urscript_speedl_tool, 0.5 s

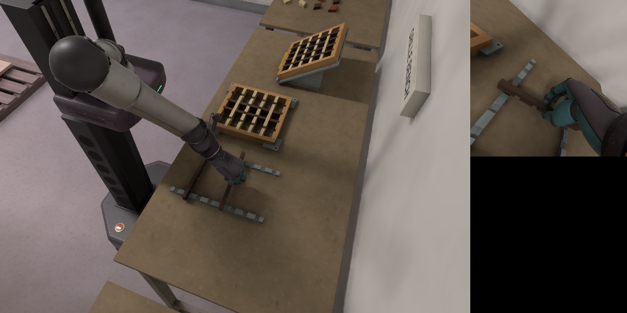R -6 856 547, 0 100 0, 94 0 -35, 7, tips 15 35 124, 24 57 125, 7 58 125, -9 40 63, -20 38 55. Base. Camera 1697, 0 80 60, 100 0 0

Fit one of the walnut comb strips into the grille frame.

speedl(in_tool([0.188, -0.030, -0.064, -0.02, 0.06, -1.11]), a=5)
rq_move(255)
set_thumb([0.000, 0.000, 0.000])
set_index([0.000, 0.000, 0.000])
set_middle([0.000, 0.000, 0.000])
set_ring([0.000, 0.000, 0.000])
set_little([0.000, 0.000, 0.000])
set_base([0.000, 0.000, 0.000])
